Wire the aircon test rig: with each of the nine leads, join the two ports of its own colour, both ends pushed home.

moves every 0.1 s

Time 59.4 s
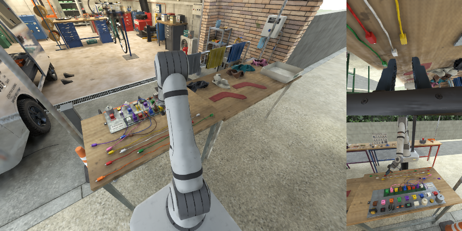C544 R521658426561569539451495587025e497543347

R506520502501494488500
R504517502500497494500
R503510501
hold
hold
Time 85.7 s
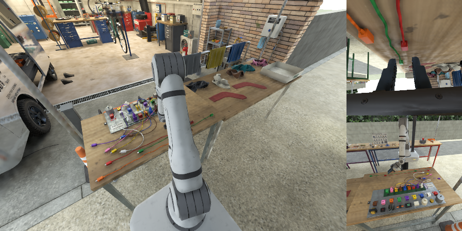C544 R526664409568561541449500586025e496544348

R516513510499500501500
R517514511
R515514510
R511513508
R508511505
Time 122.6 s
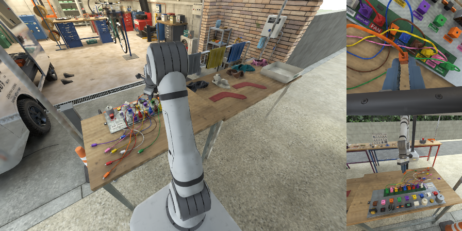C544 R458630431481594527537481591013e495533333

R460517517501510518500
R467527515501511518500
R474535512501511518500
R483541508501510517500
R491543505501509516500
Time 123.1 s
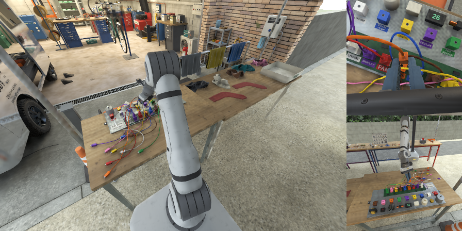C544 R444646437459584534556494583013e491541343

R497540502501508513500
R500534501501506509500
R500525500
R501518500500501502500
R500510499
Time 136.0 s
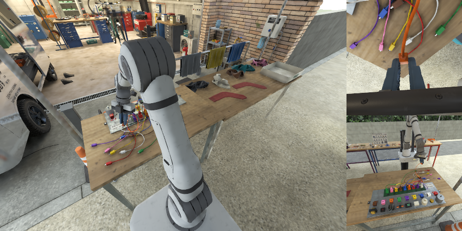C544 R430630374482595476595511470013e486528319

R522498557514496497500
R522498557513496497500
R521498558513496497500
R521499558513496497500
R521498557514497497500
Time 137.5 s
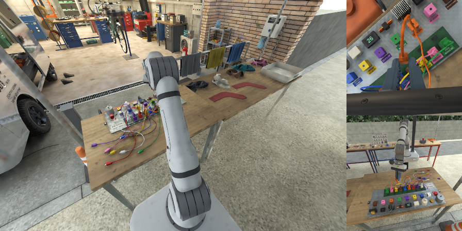C544 R464630461497592540600505496013e491548350

R514531548514496497500
R511537542513497498500
R507541534512497498500
R505541526511497498500
R502538517509497498500
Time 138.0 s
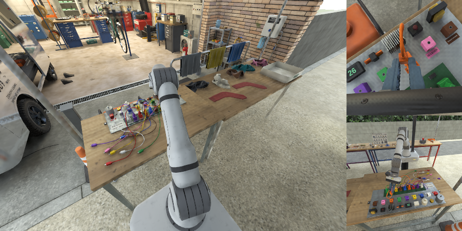C544 R469648479498581558600501502013e491561361

R500533511506498499500
R499526507503499499500
R499519504
R499510502
hold
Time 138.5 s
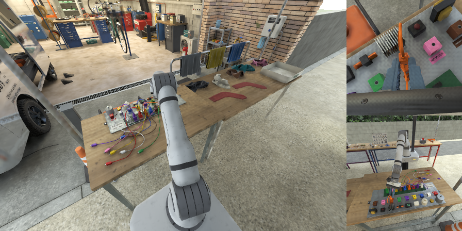C544 R469659482499579561600499503013e490568366

R500500500
hold
R500501499
R501507499
R502512499
R500511499
R496505499
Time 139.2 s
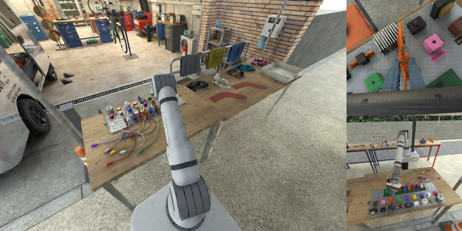C544 R469662482499579561600499503013e490570366

R492501498
R492500497
R495500498
R498499499
R502499501
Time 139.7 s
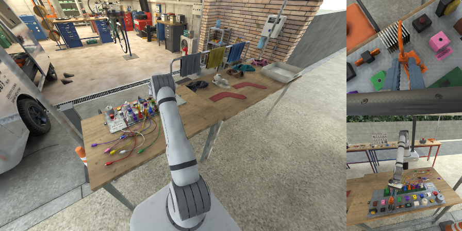C544 R466662481499579561600499503013e489570366

R505500502
R507500502
R507500501
R505499501
R503499500
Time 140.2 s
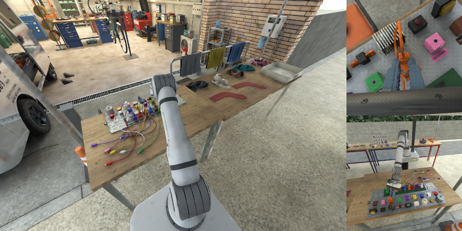C544 R469662482499579561600499503013e490570367

R502501500
R501503500
R500505500
R499506500
R500510499
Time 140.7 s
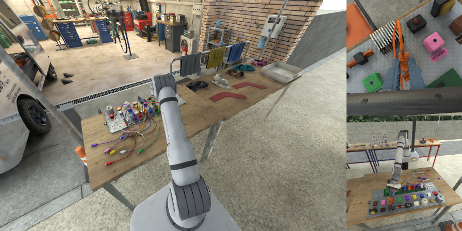C544 R470664482499579561600499503013e490571367

R500514499
R500519499
R500521499
R500521499498500500500
hold
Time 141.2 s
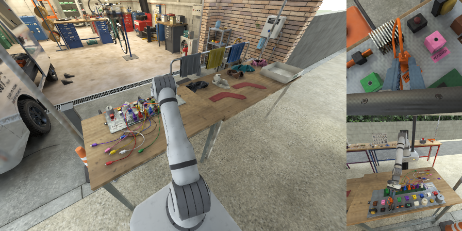C543 R469666483498577564600500503013e490572369

hold
R500520499
R500515499
R500509499
R500504499
R500500499
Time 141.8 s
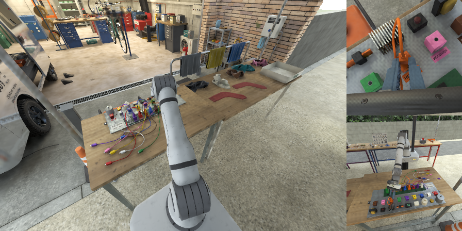C544 R470666482498578563600500503013e490572368

R500499499
hold
hold
R500499499500500500511
hold
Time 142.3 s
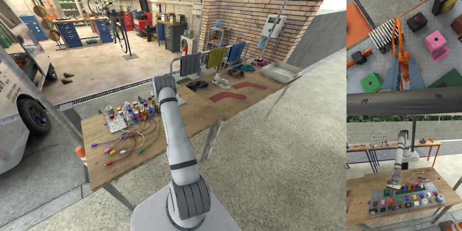C544 R470666482498579562600500503013e490572367

hold
hold
R500495496
R501487491
R501476485
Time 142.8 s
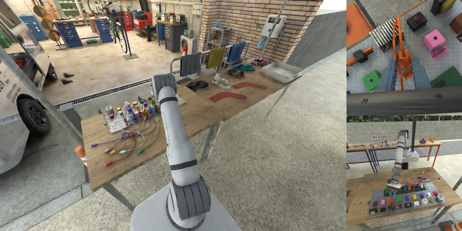C544 R470663480498579562600500503024e490569366

R501467481
R501459480496502501500
R501453481490505504500
R501450480486507507500
R500450478484508508500
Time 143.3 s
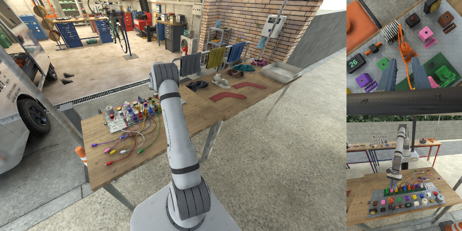C544 R470643471497585553600505497024e492554357

R499456470483508508500
R498465460482508508500
R499477449482509508500
R499486443482509508500
R498494440483509508500
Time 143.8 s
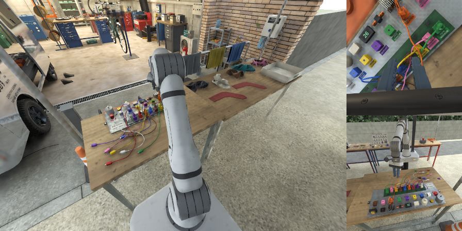C544 R469627449490596527597516480024e496543346

R498499440483508507500
R498502439482508507500
R498504439482509508500
R498505439482509508500
R498505439482509508500
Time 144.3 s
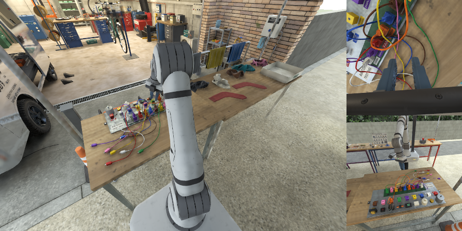C544 R467627419479598501590520460024e499533334

R498505440482508508500
R497505440482508508500
R496507441482509508500
R496512441482509507500
R496518444482509507500
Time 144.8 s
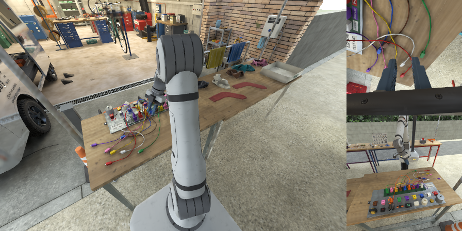C544 R465630389464590477580517442024e502527325

R495524448483508508500
R493531453483508508500
R492537459483508508500
R492541467483508507500
R492542475484508507500
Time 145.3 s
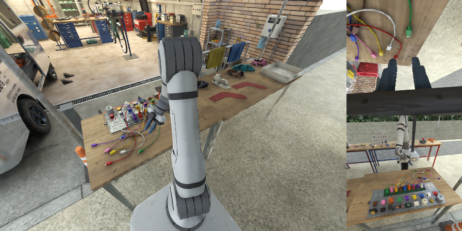C544 R461646367447574459568508427024e502531331

R493539482486507506500
R494534489488506505500
R495528493492504504500
R497522496496502502500
R498515497
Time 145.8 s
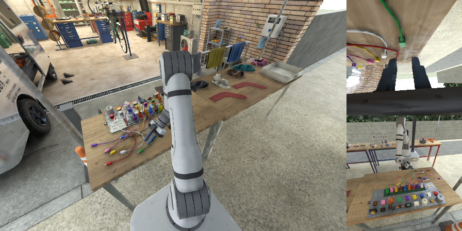C544 R458663361438562452561500421024e501543347

hold
R500501500500500500500
hold
R500500500
R497502498
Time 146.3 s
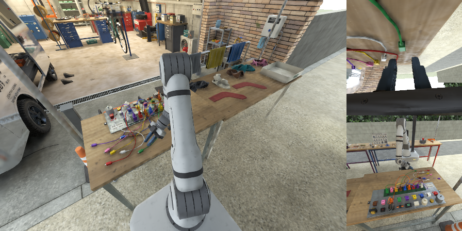C544 R458665361438561452561500421024e501544349

R492506494
R487510491500501500500
R484513489
R484514490
R486514492
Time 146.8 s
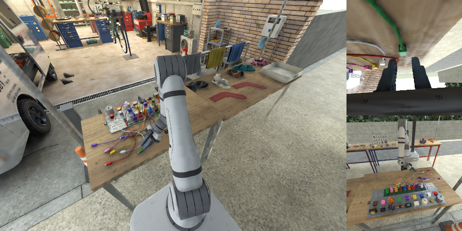C544 R451670357437561452560500420024e496547351

R490512493
R494509495
R497505497
R499502499
hold
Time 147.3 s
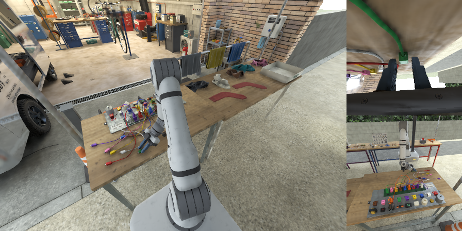C544 R448674354437561452560500420024e493550352

R500500500500501500476
hold
R500500500500500500500
hold
hold
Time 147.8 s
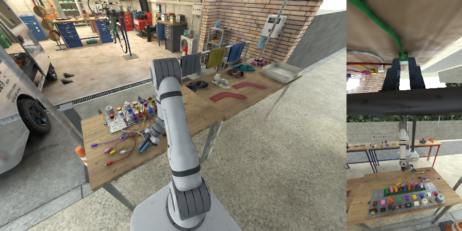C544 R448674354437561453560500420013e493550353

hold
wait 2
R500490500
R501479500501500500500
R501468502505498498500
R501461504509495496500
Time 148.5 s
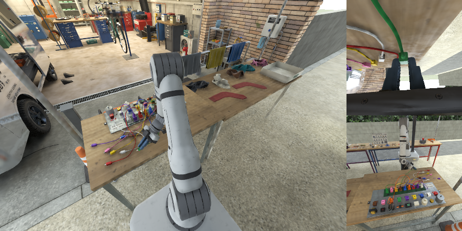C544 R448667355438563454561501421013e494544347

R501454510512493494500
R502450515513493494500
R502450524514493493500
R501453531515493493500
R501459540515492493500
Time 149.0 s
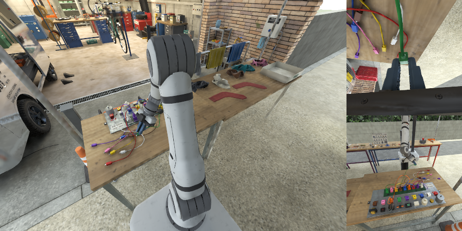C544 R449640366453581465572512431013e497528324

R501465546515492494500
R501474553515492493500
R500480557515492493500
R500487559515493493500
R501492561515493493500
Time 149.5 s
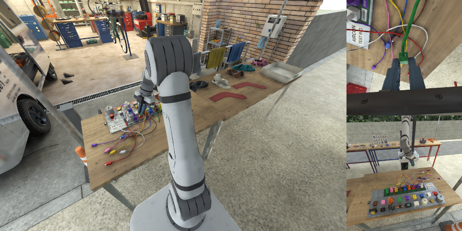C544 R450629394468593482582518446013e496529325

R501496561515493493500
R500497562515492493500
R500498562516492493500
R500498562516492494500
R500498562516492494500
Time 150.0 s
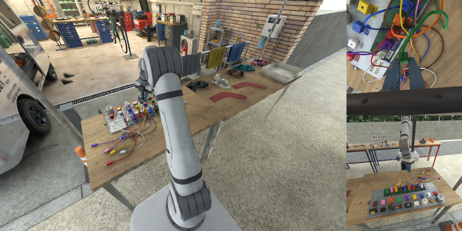C544 R451627425480598504591520463013e492537338

R500498563515493493500
R500498563516493493500
R500498562516492493500
R500498562516492493500
R500501562516492493500
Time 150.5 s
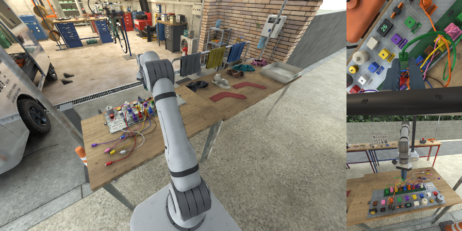C544 R451626457491596528597515480013e487551352

R501511560516492493500
R503523554515492493500
R504538540515492493500
R504548525515492494500
R504550509515493494500
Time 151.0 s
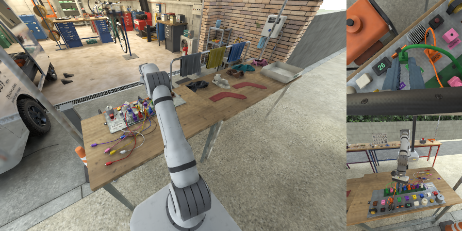C544 R453642477497586551600506496013e484566362

R505547500513494495500
R503541496510495496500
R502534495506496497500
R502526496503498498500
R502519496
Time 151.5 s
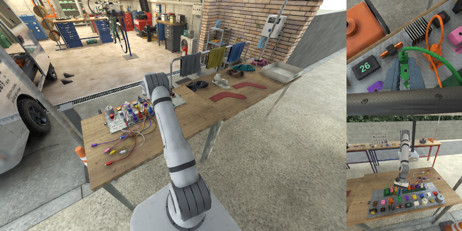C544 R455659476498579561600500503013e483567363

R501510498
R500504499
hold
hold
hold
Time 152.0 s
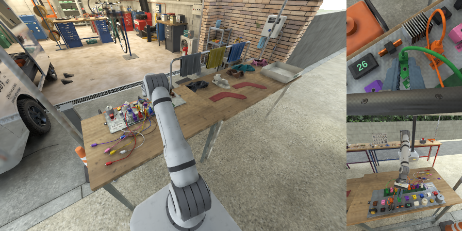C544 R455661476498579561600500503013e483568363

hold
R500501495
R500503490
R500503490
R500502493
